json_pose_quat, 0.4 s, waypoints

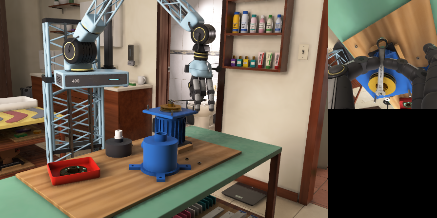R 661 331 1015, -12 1 -99, 96 -25 -12, 4, tips 0 -16 158, 30 95 177, 0 12 160, -30 95 176. Base. Camera 1687 -441 1240, -84 50 -21, 51 86 2
{"arm": {"position": [0.661, 0.331, 1.015], "rotation": [0.040, -0.790, -0.610, 0.045], "gripper": 0.004, "thumb": [0.000, -0.016, 0.158], "index": [0.030, 0.095, 0.177], "middle": [0.000, 0.012, 0.160], "ring": [-0.030, 0.095, 0.176]}, "base": [0.000, 0.000, 0.000]}

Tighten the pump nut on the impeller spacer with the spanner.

{"arm": {"position": [0.707, 0.308, 1.016], "rotation": [0.046, -0.907, -0.416, 0.031], "gripper": 0.000, "thumb": [0.000, -0.009, 0.154], "index": [0.030, 0.095, 0.176], "middle": [0.000, 0.003, 0.155]}}
